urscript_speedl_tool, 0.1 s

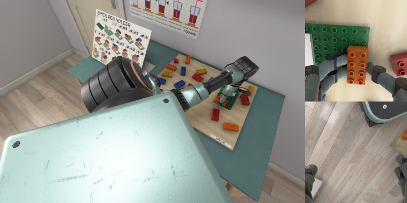R 299 845 -318, 0 100 0, 2 0 100, 126, tips 0 -75 146, 12 74 147, -12 74 147. L 371 617 439, 3 100 6, -60 7 -80, 25, tips 0 23 145, 12 -19 145, -12 -19 145. Base. Head 71 55. Camera 1453, 0 82 57, 100 0 0

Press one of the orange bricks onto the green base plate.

speedl(in_tool([0.000, 0.000, 0.000, 0.00, 0.00, 0.00]), a=5) # right
rq_move(0) # right
set_thumb([0.000, 0.000, 0.000]) # right
set_index([0.000, 0.000, 0.000]) # right
set_middle([0.000, 0.000, 0.000]) # right
speedl(in_tool([-0.005, -0.003, 0.004, 0.00, 0.00, 0.00]), a=5) # left
rq_move(235) # left
set_thumb([0.000, 0.000, 0.000]) # left
set_index([0.000, 0.000, 0.000]) # left
set_middle([0.000, 0.000, 0.000]) # left
set_base([0.000, 0.000, 0.00])
set_head([0.00, 0.00])
